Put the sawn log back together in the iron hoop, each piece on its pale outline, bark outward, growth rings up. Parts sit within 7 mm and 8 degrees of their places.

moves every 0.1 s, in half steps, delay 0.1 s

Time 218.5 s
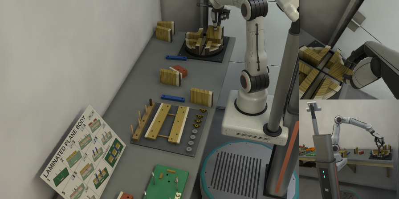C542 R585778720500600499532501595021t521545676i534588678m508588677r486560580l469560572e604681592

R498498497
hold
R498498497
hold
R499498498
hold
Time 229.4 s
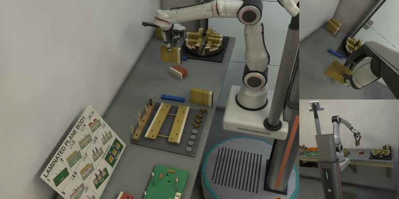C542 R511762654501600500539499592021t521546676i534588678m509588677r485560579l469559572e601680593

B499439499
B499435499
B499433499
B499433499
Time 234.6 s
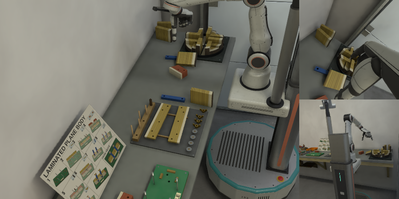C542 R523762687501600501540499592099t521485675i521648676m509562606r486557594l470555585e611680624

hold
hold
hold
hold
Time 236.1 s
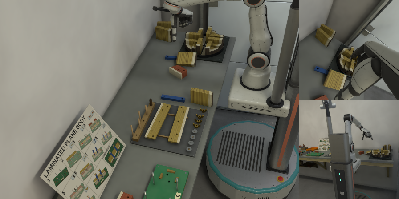C542 R524762688501600500540500592098t521485675i521648676m509562606r486557594l470555585e611680623

R501508502495522496500t500509501i500490501
R504510502492528496500t500505500
R504514502491532494500t500504500i500496500
R504514502489536495500t500503501i500496501m500500499
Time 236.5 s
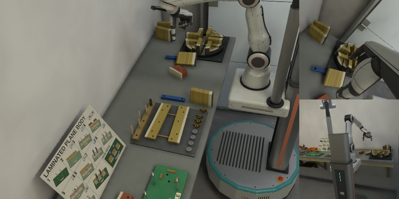C542 R524764688503600495556502583080t521497677i521636678m509562606r486557594l470555585e603682627

R504514502489536495500t500510501i500489501m500500496r500501497l500501497
R507514503490536497500t500502500i500499500m500500499r499500500l500501500
R507514503489536498500t500507500i500495500m500500498r500500498l500500499
R507514503489536498500t500495499i500505499m500500502r500500502l500499502
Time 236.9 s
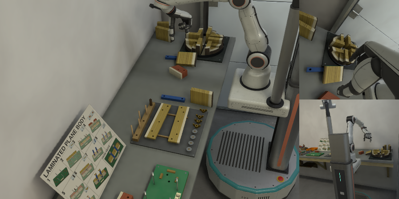C542 R525768688503599487577506564071t521504677i521630679m509562604r486557592l470556583e594686632

R507514503489534498500m500500502
R508514501487534499500
R508514501488534501500
R508514501488536501500
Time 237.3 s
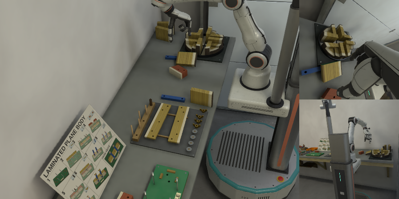C542 R526771688499598478591510541076t521500677i521633678m509562605r486557594l469555585e589689638

R508512501488536501500
R508514501490534503500
R510514500491534504500
R509512499491534504500
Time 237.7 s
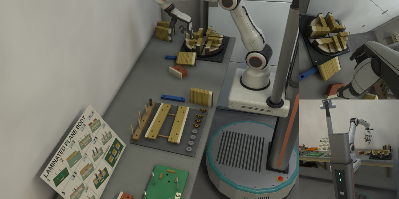C542 R526774688493596473598513517076t521500677i521633678m509562605r486557594l469555585e588691642

R510512500489534505500
R510514500489536505500
R510512497490534507500
R510512497492534506500
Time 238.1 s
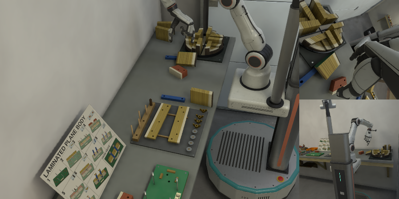C542 R527777688480593469598516486076t521500677i521633678m509562605r486557594l469555585e590691646

R510512500493534507500
R509512499491534509500
R510512497491534509500
R512514496493534507500
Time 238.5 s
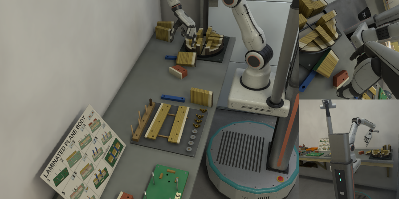C542 R528780687469590470591520464076t521500677i521633678m509562605r486557594l469555585e593690648

R509512496494534509500
R509510496495534511500
R510512497495534511500
R511512495497532510500
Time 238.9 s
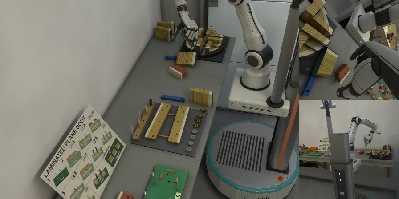C542 R529783687455586477575523438076t521500677i521633678m509562605r486557594l469555585e600687647

R510514493497532510500
R509514496497534510500
R509514496498534511500
R510514493498532511500
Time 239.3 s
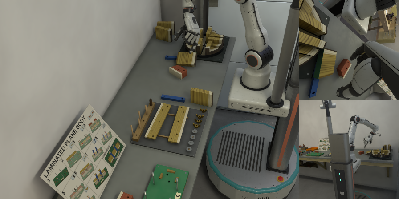C542 R530787687444582488555526420076t521500677i521633678m509562605r486557594l469555585e606684643

R510514493498532511500
R508516494500532510500
R508516494501534512500
R507516493503532510500
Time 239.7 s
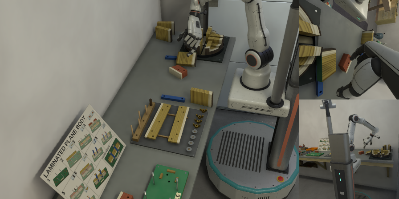C542 R531790686437578503531528409076t521500677i521633678m509562605r486557594l469555585e613681637

R506518491503532510500
R506520491503532510500
R507522493503532510500
R505524494504532509500
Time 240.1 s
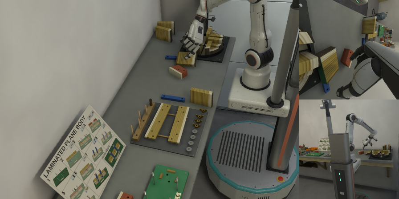C542 R532794686434573520505531405076t521500677i521633678m509562605r486557594l469555585e618679630

R504530492504530509500
R504532492503526508500
R504532495504518505500
R502528496502510503500
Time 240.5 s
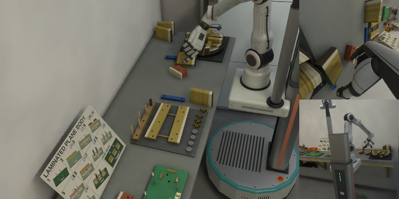C542 R533801686437568536482533407076t521500677i521633678m509562605r486557594l469555585e621679626

R502516496501504502500
hold
hold
hold
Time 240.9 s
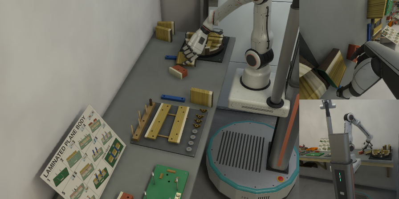C542 R533804686437567539479534408076t521500677i521633678m509562605r486557594l469555585e621679626

hold
R500500500
hold
R497500500
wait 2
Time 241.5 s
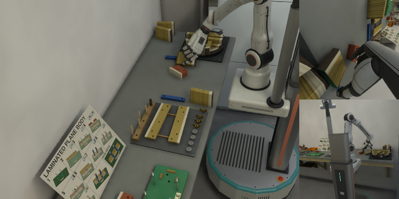C542 R532804686437567539479534408076t521500677i521633678m509562605r486557594l469555585e621679626

hold
R502512503498502501500
R505524506
R505532511498502501500
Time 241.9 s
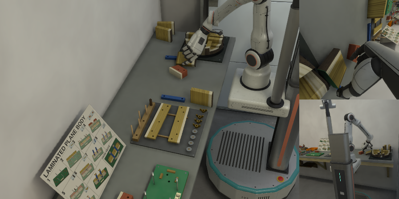C542 R533807686437567539478533408076t521500677i521633678m509562605r486557594l469555585e619679629

R504532512
R504530509
R503524508
R502512503
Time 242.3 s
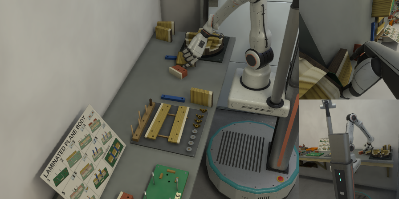C542 R533813689437567539478532408076t521500677i521633678m509562605r486557594l469555585e616680635

R501504502
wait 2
Rt500503500i500497500
Rt500509500i500491500
Rt500512500i500487500
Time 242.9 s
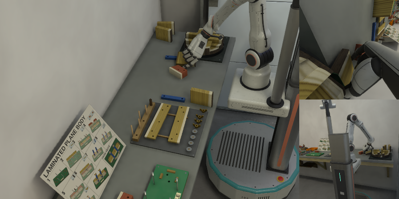C542 R533814689437567539478532408074t521501677i521632678m509562605r486557594l469555585e615681635

Rt500512500i500487500
R502498499t500501500i500499500
Rt500506500i501493500m500500498r500500498l501501498
Rt500514500i501485500m500499495r500500496l501501496
Rt501520500i502479500r500500496
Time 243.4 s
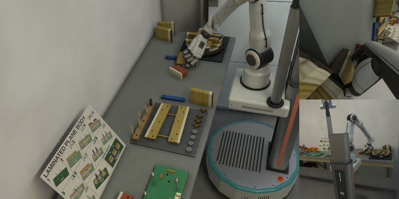C542 R533814689437567539478532408061t522510677i521623678m509562604r486557593l470556584e616681635

R500496500m500500495r500500496l501501496
R500480500t500522499i501478499m500500495r500500496l501501496
R500460500500498500500r500501496
R494432499498494497500m500500496r500501496l500501497
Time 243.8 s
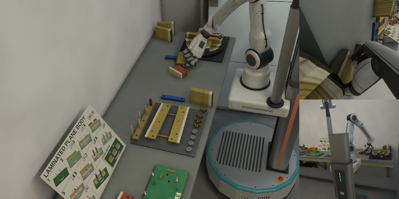C542 R533812689437567539478532408059t522511677i522622678m509561598r486557588l470557579e616680634

R487414499496488491500m500500496r500501496l500501497
R480420500495482486500m500500496r499501496l500501497
R476442500494478482500m500501496r499501496l500501497
R473458500496478481500
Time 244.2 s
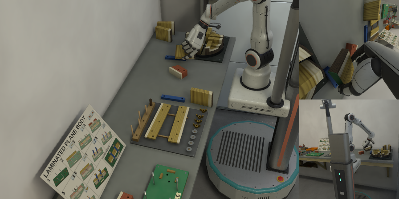C542 R531797688438571532487531406059t522511677i521622678m509561593r486558583l470558575e620679628

R471468501498476480500i502478499m500502498r500502498l500501498
R473476500498476480500
R473482500498478480500
R472486498498478480500
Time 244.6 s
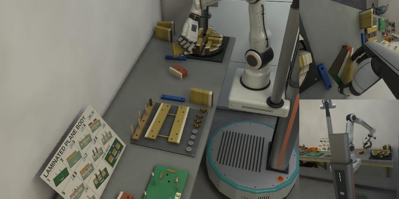C542 R525790687446582519511529405060t522511677i521622678m509563590r486560580l469559572e611681635

R472488498500476480500
R472490498502476479500
R470492497502476479500
R470494497503476480500
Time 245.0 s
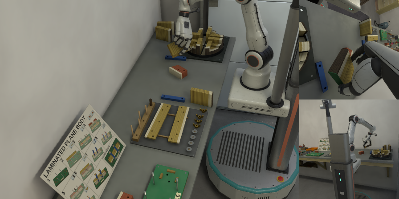C542 R519788687457590510533526409060t522511677i521622678m509563590r486560580l469559572e601686642

R470496497506476481500
R471498494508474480500
R471500494508474480500
R471500494508476480500
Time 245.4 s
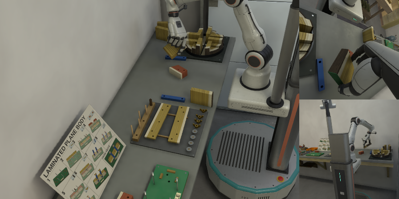C542 R513788686470595507553523419060t521511677i521622678m509563590r486560580l469559572e589691645

R471500494510476480500
R470502492513474481500
R470502492513474481500
R470502492513474481500
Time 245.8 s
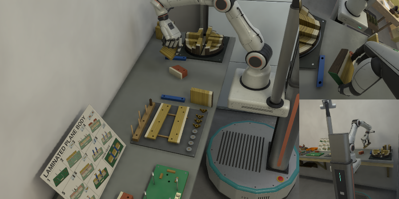C542 R507789684483598510571519433060t521511677i521622678m509563590r486560580l469559572e577699646

R471502491514474482500
R471502491515474484500
R471502491517474485500
R471502491517474485500
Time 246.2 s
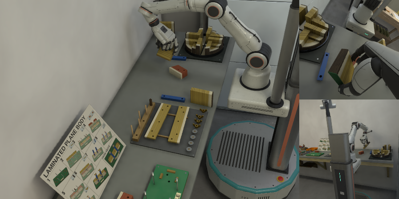C542 R501790683493598518585515450060t521511677i521622678m509563590r486560580l469559572e567706643

R474502492519476486500
R474502492521476488500
R476502490519474489500
R476504490519474489500
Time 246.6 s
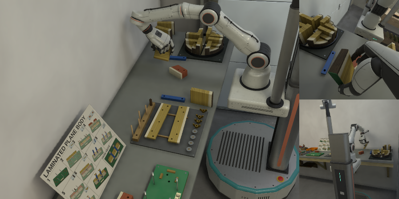C542 R496791682498596529594512467060t521511677i521622678m509563590r486560580l469559572e562710639

R477506492520476490500t502521499m500501499r499501499
R476504490521476492500
R477504492520476493500
R479506491521476495500
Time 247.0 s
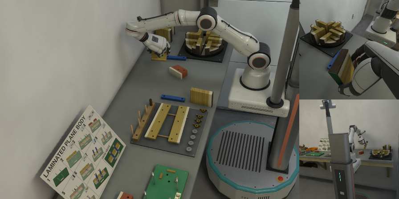C542 R489792681498590543599507490061t521511677i521622678m509564589r485561579l469560572e556714631

R480508492521474495500
R479510491519474496500
R480510492520476498500
R480512492522478499500
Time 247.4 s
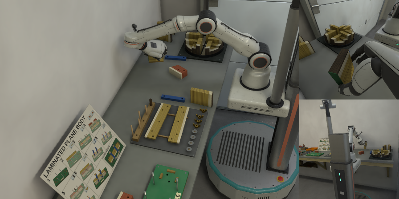C542 R485794680493584554600504507061t521511677i521622678m509564589r485561579l469560572e556714627

R483516493520478500500
R485520493517478500500
R486522495516480501500
R491524494513486501500
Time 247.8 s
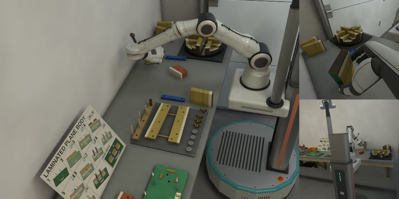C542 R479798679482574565597500526061t521511677i521622678m509564589r485561579l469560572e555714620

R496524498507492500500
R500514500503496500500
R503502500
hold
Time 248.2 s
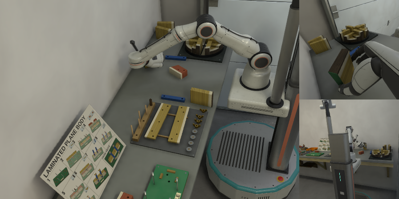C542 R478802678479570568595499531061t521511677i521622678m509564589r485561579l469560572e554716619

hold
hold
Rt503522499
R504496502
R504494502
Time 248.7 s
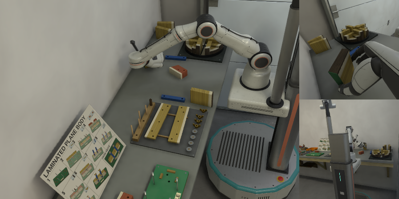C542 R478802678478571567595499531061t522511677i521622678m509564589r485561579l469560572e554715619

hold
hold
hold
R504514502503500500500
R506528501504498502500
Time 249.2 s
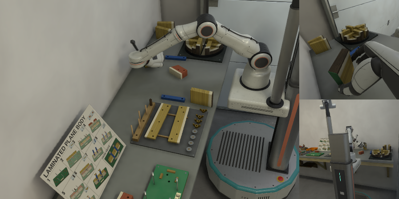C542 R478802679478571568595499531061t522511677i521622678m509564589r485561579l469560572e554716619

R504530499
R502520499
R503510500501500502500
hold
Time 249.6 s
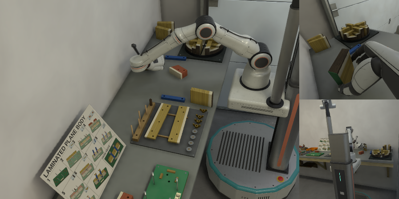C542 R478808679477569569595499532061t522511677i521622678m509564589r485561579l469560572e553718619

R503496500500500500500
hold
R503498500
hold
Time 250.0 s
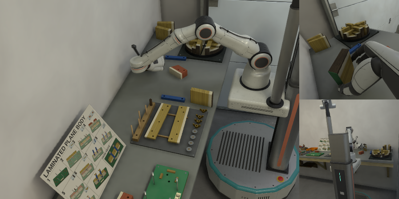C542 R478808679477569569595499532061t522511677i521622678m509564589r485561579l469560572e553718619

hold
Rt501511500i501489500
Rt499500500i500499500
Rt500499500i500501500
Rt500499500i500501500
Rt500498500i500502500
Rt500498500i500502500
Rt500492500i500508500m500498506r500498505l501498504
Rt500490500i500510500m500497510l500498504
Rm500497511r500498510l501497508
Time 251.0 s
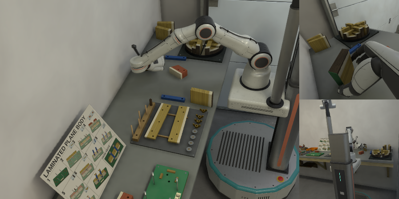C542 R478808678477569569595499532072t522503677i521630678m509563592r485559582l469558574e553718619

Rm500500509r500499507l501499505
Rm500501506r500500505l501500504
Rm500501504r500500503l501500502
R501496502r500500503l500500502
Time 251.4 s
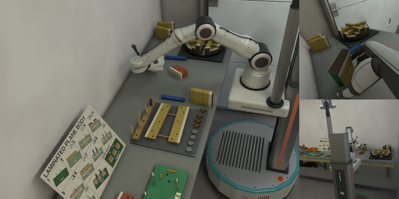C542 R478808678477569569595499532080t522497677i521635678m509562604r486558590l469557581e553718619

Rl500500502
R504496502r500499502l501500502
R504496502
R503488500l501499501
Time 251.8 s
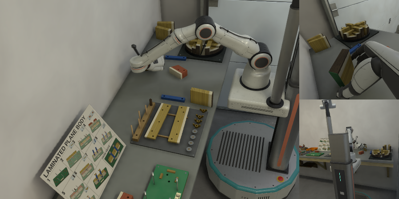C542 R478808679477569569595499532080t522497677i521635678m509562605r486557593l469556584e553717619

R503474500
R503452500
R501424502
R501406502
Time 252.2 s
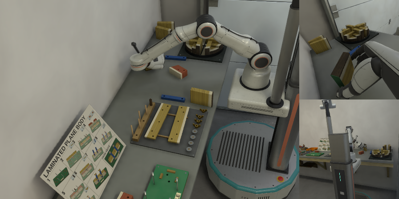C542 R478800679477569569595499532080t522497677i521635678m509562605r486557594l470555584e556713619

R503404500
R504420502
R501442502
R501468502
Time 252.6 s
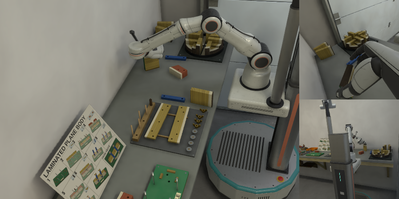C542 R478782678477569568595500532080t522497677i521635678m509562605r486557594l470555584e561707619

R501486502
hold
hold
hold
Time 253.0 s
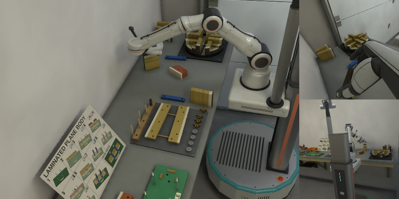C542 R478779679477569569595499532080t522497677i521635678m509562605r486557594l470555584e561707619

Ri501501500m500500502
Rt500497500i504505500m499501516
Rt500492500i508508500m498516546
Rt500489499i509510500m499558565
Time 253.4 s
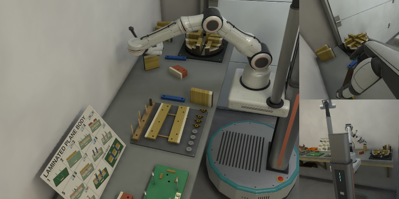C542 R478779679477569569595499532088t521493677i525641678m508564628r486557594l470555584e561707619

Rt500491498i508508499m501575552
Rm502559521
Rm502534502
hold
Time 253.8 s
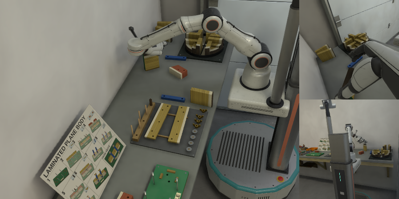C542 R478779679477569569595499532136t521485675i533648677m509638679r486557594l470555584e561707619

hold
Rm500502500
hold
R504498499497498500500t500510502i500495501m500494500
R508498494493496497500t500516502i500489501m500488500
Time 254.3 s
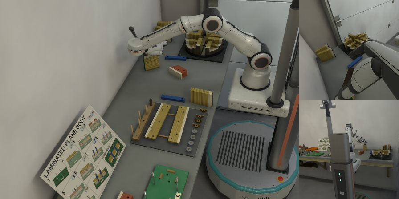C542 R478779679477569569595499532136t521485675i533648677m509649678r486557594l470555584e561707619

R512496489485494496500t500515501i500487500m500488500
R514494482478492494500t500510500i501490500m500488500
R516492478474490492500t500509499i501489500m500488500
R517494473470488490500t500511500i500488500m500488500
